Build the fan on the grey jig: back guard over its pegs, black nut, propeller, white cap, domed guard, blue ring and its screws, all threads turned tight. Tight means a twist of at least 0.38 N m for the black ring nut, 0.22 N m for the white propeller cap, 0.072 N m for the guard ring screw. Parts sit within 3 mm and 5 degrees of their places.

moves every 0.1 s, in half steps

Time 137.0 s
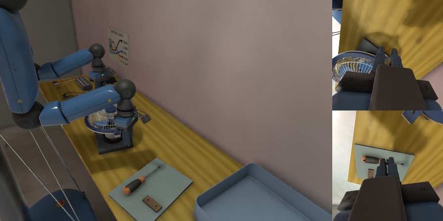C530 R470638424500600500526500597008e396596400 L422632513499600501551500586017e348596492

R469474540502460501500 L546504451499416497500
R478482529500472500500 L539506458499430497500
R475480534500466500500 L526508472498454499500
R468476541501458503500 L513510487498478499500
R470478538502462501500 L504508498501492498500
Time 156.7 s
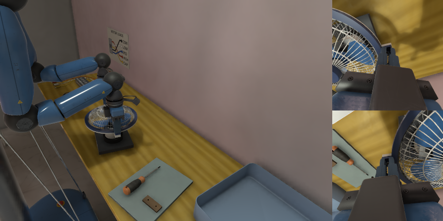C530 R456640443500600500458500591008e393596395 L430640505500600499504501600008e352595491

R498500499500522500500 L500500500500520500500
R498500499500566500497 L500500500501564498497
R498500499500598500500 L500500500501598498500
R498500499500606500500 L500500500500608500500
R498500499500608500500 L500500500500608500500
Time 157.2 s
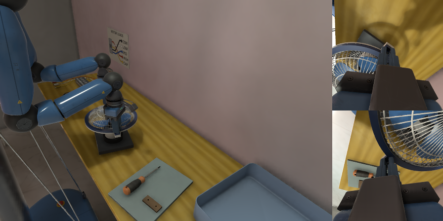C530 R456640443500600500531500595008e393596395 L430640505500600500571500571008e352595491

R500500500500610500500 L500500500501608498500
R500500500500608500500 L500500500501610498500
R500500500500608500500 L500500500500610500500
R498500499500608500500 L500500500500608500500
R498500499500608500500 L500500500501608498500
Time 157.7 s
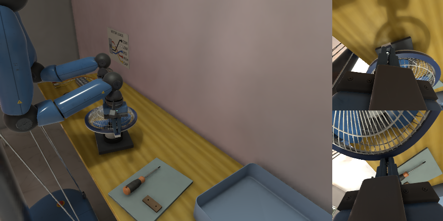C530 R456640443500600500598500521008e393596395 L430640505500600500597500474008e352595491

R498500499500608500500 L500500500500608500500
R498500499500610500500 L500500500500610500500
R498500499500610500500 L500500500498610499500
R498500499500608500500 L500500500498608499500
R498500499502608501500 L500500500500608500500
